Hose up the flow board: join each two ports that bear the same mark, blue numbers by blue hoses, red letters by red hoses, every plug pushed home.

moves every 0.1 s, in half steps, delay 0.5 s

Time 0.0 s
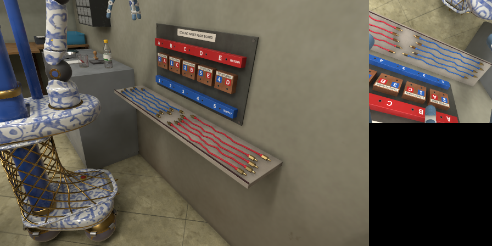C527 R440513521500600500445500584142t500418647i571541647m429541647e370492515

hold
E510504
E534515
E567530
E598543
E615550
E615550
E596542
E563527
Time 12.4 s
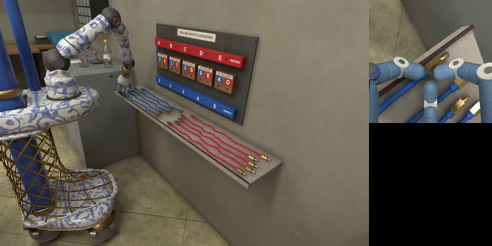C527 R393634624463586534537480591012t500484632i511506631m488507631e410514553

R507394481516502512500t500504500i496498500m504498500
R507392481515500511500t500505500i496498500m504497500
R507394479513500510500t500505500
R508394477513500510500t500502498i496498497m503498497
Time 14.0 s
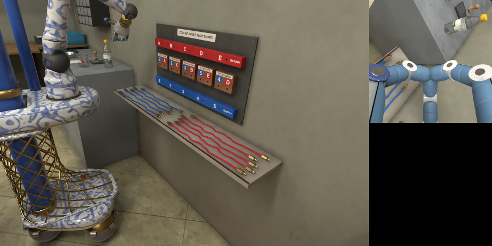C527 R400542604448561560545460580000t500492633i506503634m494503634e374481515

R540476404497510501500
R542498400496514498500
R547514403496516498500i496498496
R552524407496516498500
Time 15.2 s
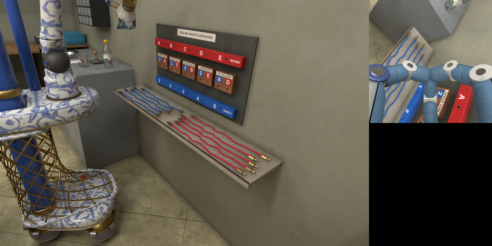C527 R428529555464562570563461567000t500492633i506503634m494503633e370480509

R570550435496518498500
R570548433496518498500
R570548433496518498500
R571548436496518498500
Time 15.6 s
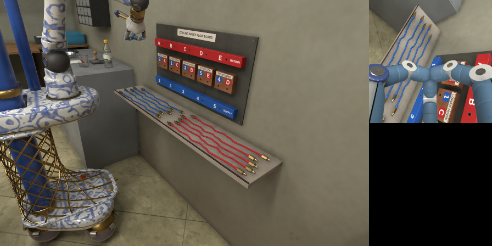C527 R444540541473563573571462559000t500492632i506503634m493503633e381484499

R571550436496520498500
R570550433496520498500
R571550436496520498500
R571550440496520498500i497498497
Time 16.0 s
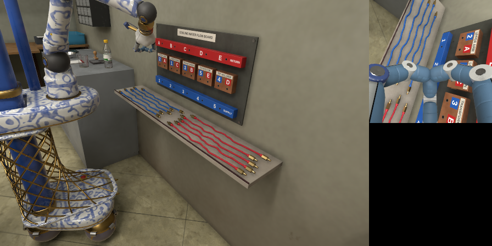C527 R458550528482565574577463551000t500492632i506503634m493503633e389488493

R571552447496522498500
R571554451496526498500
R570554457496528500500
R570556464496530500500
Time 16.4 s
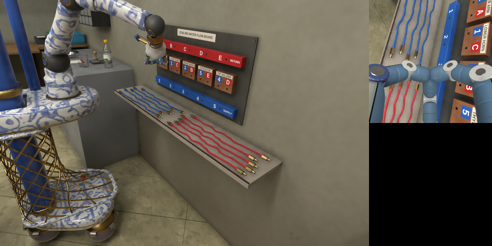C527 R474561513492566575584464541000t500492632i506503634m493503633e400497484

R569558470496532498500
R566558476496534498500
R566558482496536500500
R567560484496538500500
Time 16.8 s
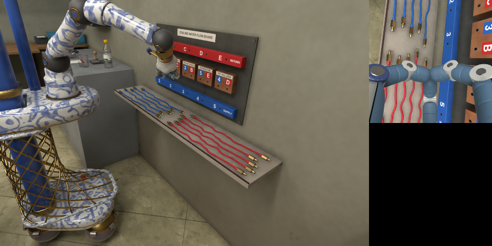C527 R489573502505568573590465527000t500492632i506503633m493503633e409508478

R564560490496538500500
R563558492496538500500
R565558493494538499500t500502499m503498498
R565558493496538500500
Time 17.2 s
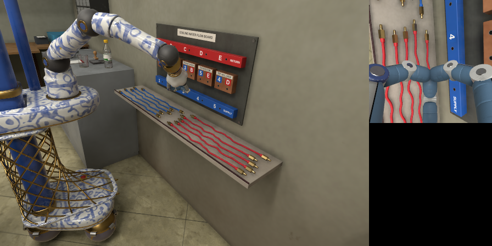C527 R506588495523570567594466503000t500492632i506503633m493503633e417520476

R562556494496538500500
R557552495496534498500
R543538498496526498500
R529524498498518499500
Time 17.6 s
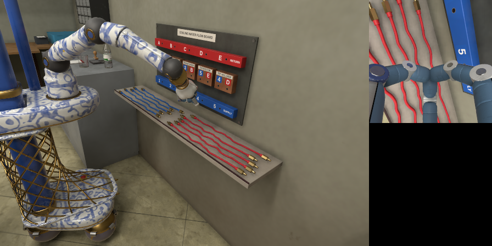C527 R521602492539573557592467479000t500492632i506503633m493503633e423527478

R516512499498510499500
hold
hold
hold
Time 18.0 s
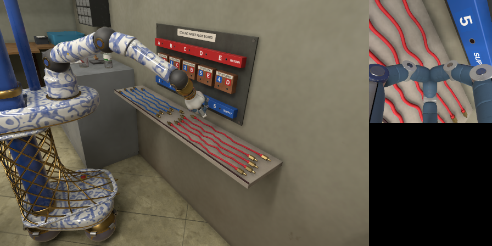C527 R532613490550574544585467459000t500492632i506503633m493503633e428535482

hold
R487498514500498500500m502499498
R470496526497494501500t500495503i505502503m495503503
R451494544496488500500t500477512i521512511m479512511
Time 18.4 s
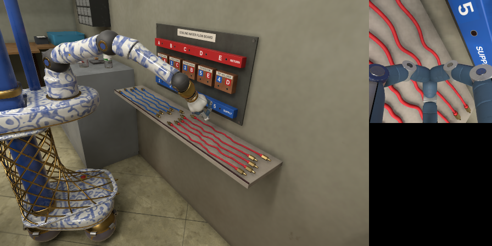C527 R535615490552574541583467455000t500492632i506503633m493503633e429536483

R436494558495482502500t500466513i532518513m468518513
R425492567495480502500t500471509i528516510m472516510
R421492571495478502500
R420494573494478504500m494504501
R422494574494478504500t500499500i502502500
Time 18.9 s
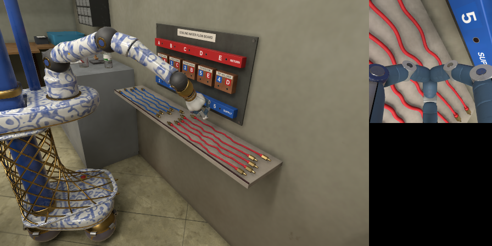C527 R531615493551575542584466457001t500491633i507503634m493504633e427532483

R422492574494478504500t500499500i500501500
R422492574494478504500
R421494576497478503500
R421494576497478503500i499500500m501500500
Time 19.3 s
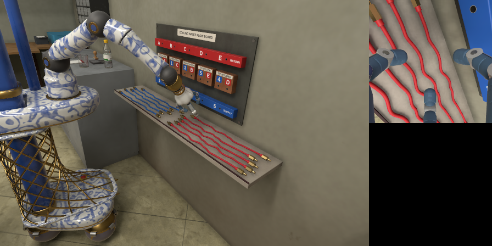C527 R516613507545577545589465471069t500458646i537521647m462521647e420518485

R420492573494478504500
R421492576494478504500
R422494574495478502500
R422494574495478502500
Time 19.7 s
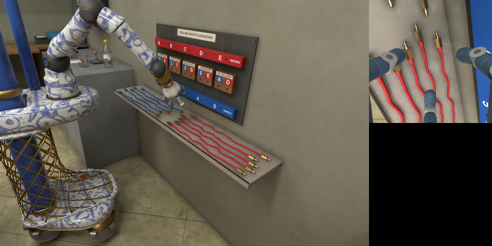C527 R496612525536580548593465489073t500456646i539522647m461522647e412505490

R422492574494478504500
R422492574494478504500
R422494574495478502500
R422494574495478502500
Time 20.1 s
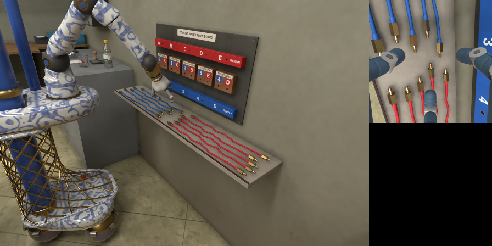C527 R478610542527583549594466506073t500456646i538522647m462522647e406498496

R422492574495480502500
R422492574494480504500
R422492574494478504500
R422492574495478502500
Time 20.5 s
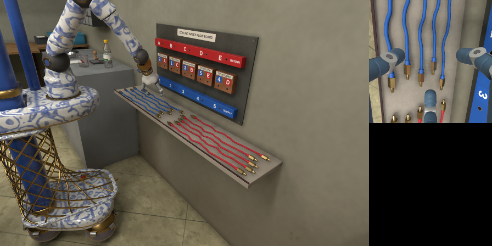C527 R460609558518585549592468523073t500456646i538522647m462522647e401493504

R422492574495478502500
R424494575495478502500
R424498575495478502500
R424502573495476502500
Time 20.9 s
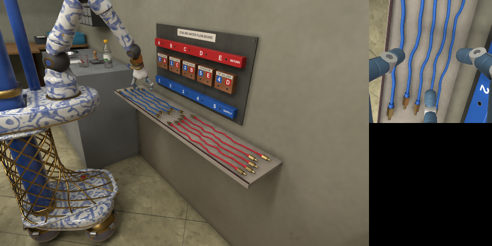C527 R442607574509588547587470538073t500456646i538522647m462522647e395489514

R430512571497472503500
R434524571498468504500
R443534566499464506500
R447542562500462504500
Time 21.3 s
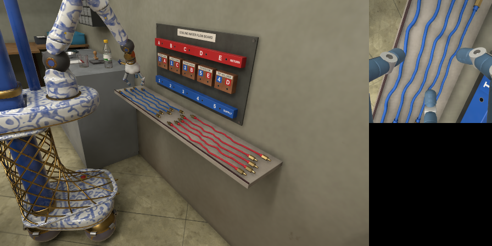C527 R425606590501590544580473554073t500456646i538522647m462522647e390487524

R457546555502464505500
R464544545502468505500
R475536530503476503500
R485524519502484501500
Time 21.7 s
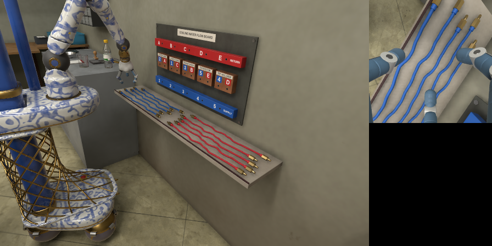C527 R409610606490591540566476571073t500456646i538522647m462522647e394491535

R493510510502492501500
hold
hold
hold
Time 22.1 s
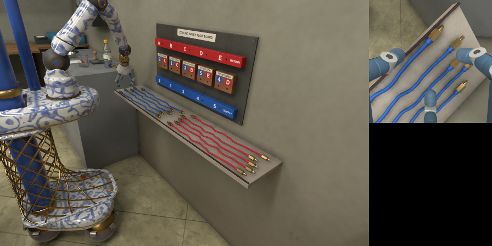C527 R399620617476590536547478586073t500456646i538522647m462522647e402500544

R504504515503502497500
R507510532506506496500
R510514546509508495500
R512514554512510492500
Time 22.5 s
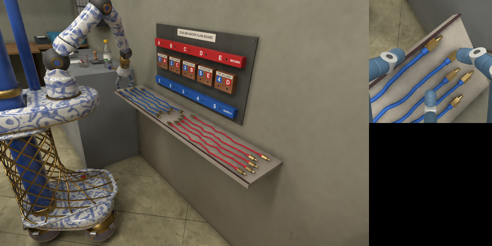C527 R398622618474590535542478588073t500456646i538522647m462522647e403502545

R513516557515510491500
R513518557515510491500
R511520552512510492500
R509522544510508493500
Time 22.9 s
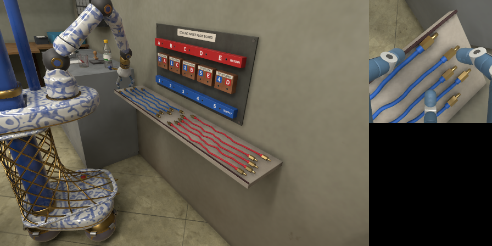C527 R399623622476589538544475586073t500456646i538522647m462522647e404504547

R504526524506504496500
R505526509
R512516508
R519506515
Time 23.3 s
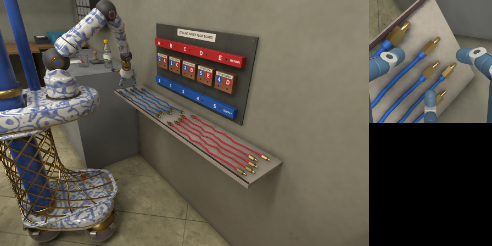C527 R402627636485586549549464579073t500456646i538523647m462522647e407511554

R529500522
R535500525
R534500522
R528498520
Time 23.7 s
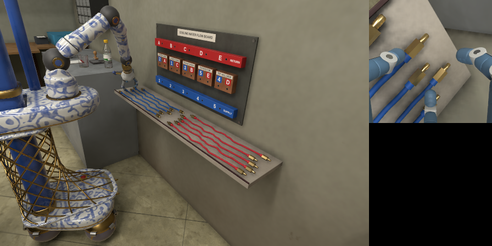C527 R403632641488585552550460577073t500456646i538523647m462522647e409515557

R516498512
hold
hold
hold
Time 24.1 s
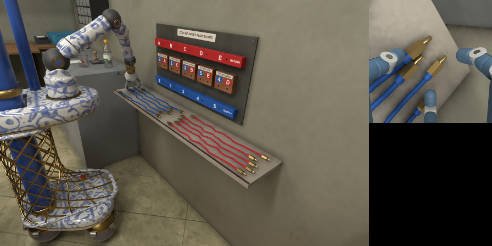C527 R410633646488585552550460577073t500456646i538523647m462522647e410519559

R495500496i495497493m505497493
R492500490498498499500i490494487m510494487
R484500482494496499500i490494487m510494487
R477502474491494500500i491495492m509495492
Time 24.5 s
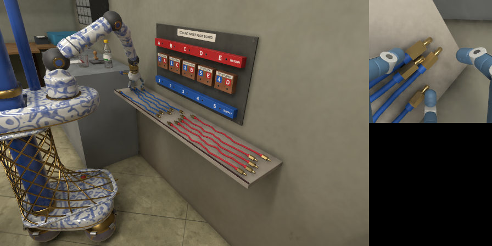C527 R413633648488584552550460577073t500456646i538523647m462522647e410520560

R469504466490490502500i491495497m509495497
R465504462488488503500i491495499m506497499
R460504457485488504500i495497499m505497499
R458504457485488504500t500499500i496497500m505497500
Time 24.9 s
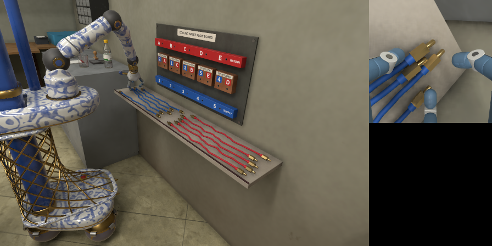C527 R411633646487586550549461578058t500456646i529517636m471517636e409519560

R461504456486490502500t500502500i499499499m502499499
R464504459486490502500t500483500i498499500m501499500
R462506463488490503500t500482502m501499500
R462508467489492504500t500483503
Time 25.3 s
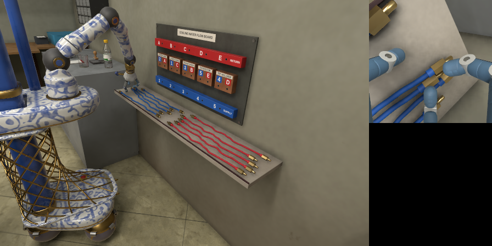C527 R405634638483589543544468584046t500456646i520512633m479512633e407516560

R470514475492494503500t500497501
R486516487496496500500t500520489
R496512494t500524488
R500518500
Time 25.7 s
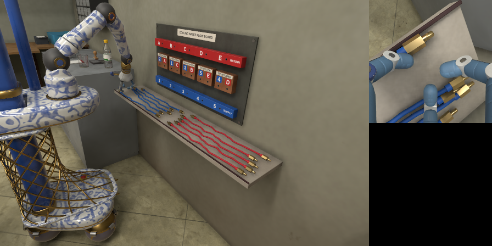C527 R398634629479592532537477590034t500467643i518510632m481511632e403512560

R508518506502502501500t500504496
R515508511504504502500
R517502515503504503500t500501499
R519500515501504503500
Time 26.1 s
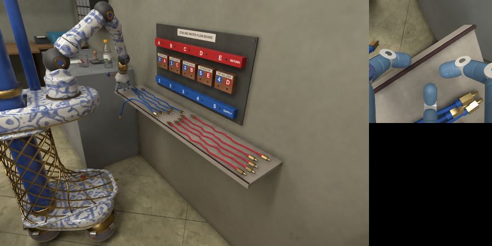C527 R392636624476593527533482593027t500476637i517510633m482510632e400511561

R519500515504504502500
R517500515504504502500
R517500515504504502500
R514500513505506504500
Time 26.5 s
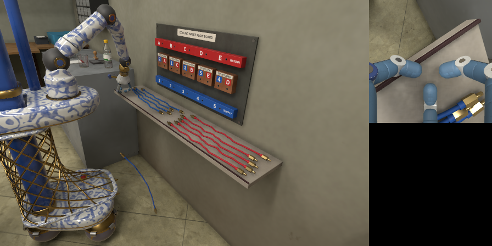C527 R394639626476593528535481592024t500480633i517510633m482510632e403513562

R509500504510508507500
R503502495515508511500
R499504493514506509500
R499506493508506506500
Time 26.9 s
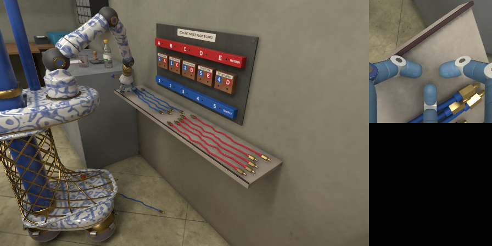C527 R399639630475592531539480590024t500480633i517510633m482510632e406516562

R499504497505504504500
R501502498
hold
hold
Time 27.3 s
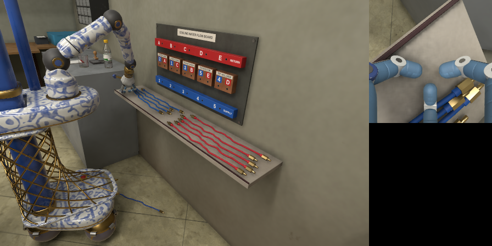C527 R400639630471587540545475586024t500480633i517510633m482510632e414520556

R500484500
R498468499
R493456490498508499500
R490452480496518500500
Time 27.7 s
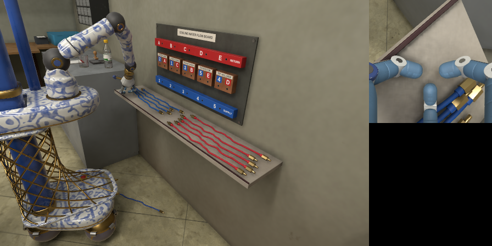C527 R400640630471586542547475584024t500481632i517510633m482510632e416521554

R485460471492528498500
R483472466490534498500
R479478464489534499500
R479480464491534500500
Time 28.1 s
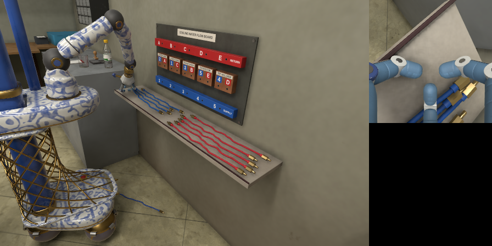C527 R399635630471586542548475584024t500480632i517510633m482510632e415519553

R479480464491536500500
R479480464489536499500
R479480464489534499500
R479482464489534499500
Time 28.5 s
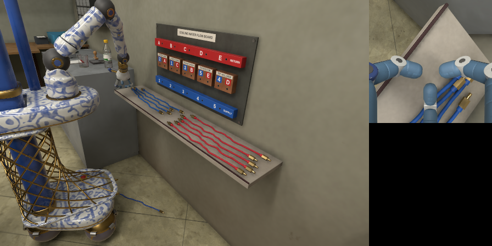C527 R396628623481589542565479573024t500480632i517510633m482510632e406506550

R479482464489536499500
R479480464489536499500
R479480464489534499500
R479482464489534499500
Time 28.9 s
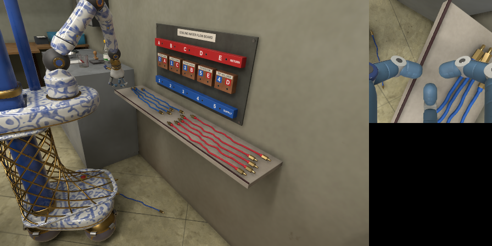C527 R392623614494592538584484552024t500480632i517510633m482510632e390495548

R480482467489534499500
R481484469489530499500
R487490476492522498500
R493494486494516499500
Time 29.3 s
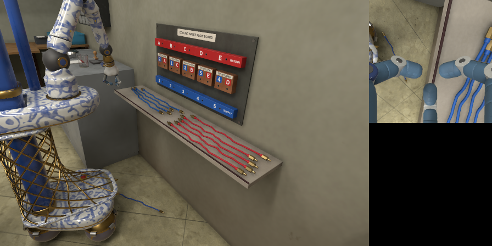C527 R388619606503595532595487529024t500480632i517510633m482510632e372488548

R497496492
R499498497498502499500
hold
hold
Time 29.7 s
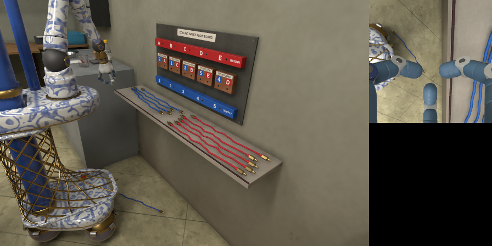C527 R384616599509597524599488510024t500480632i517510633m482510632e358486547

R500502500
R500504500
R500508500e497510501
R500516500e496518498
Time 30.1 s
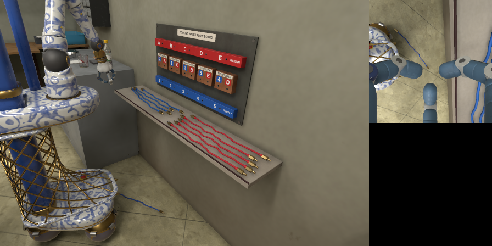C527 R384615598511597522599488504024t500480632i517510633m482510632e354485546

R500522500e499524497
R500528500e499528497
R500534500e498534499
R500540500e500540500
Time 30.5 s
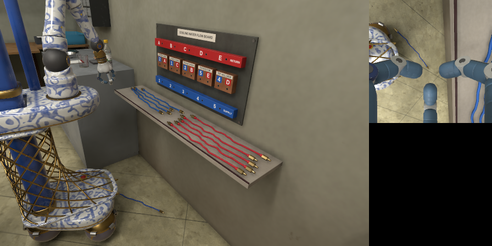C527 R384616598511597522599487505024t500480632i517510633m482510632e353486547

R500544500e501542503
R501550498e506544507
R501550498e506544507
R500542500e502542501
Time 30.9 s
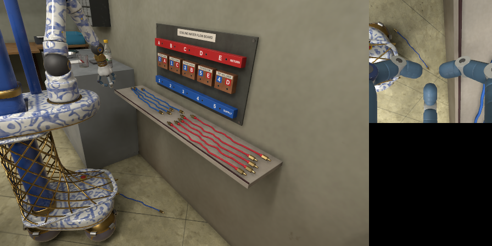C527 R384622598511597522599487505024t500480632i517510633m482510632e353493547

R500540500e500540500
R500540500e502540501
R502538501e501540498
R500538500e499540497
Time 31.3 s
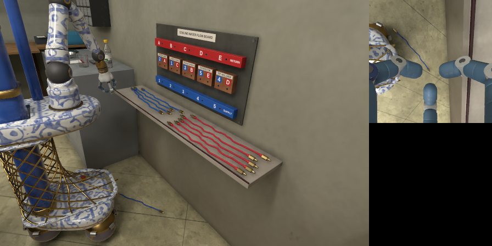C527 R384633598511597522599488505024t500480632i517510633m482510632e354502548

R500540500e498542499
R500542500e499542502
R500540500e500540500
R501538498e499540497
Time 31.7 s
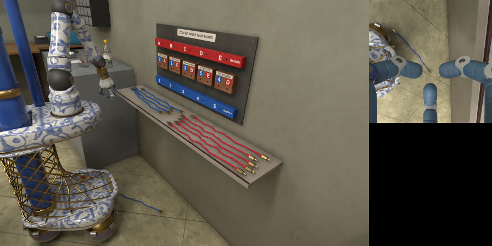C527 R384642598511597522599488505024t500480632i517510633m482510632e354511548

R501542498e500542500
R500542500e500542500
R500542500e500542500
R500540500e500542500
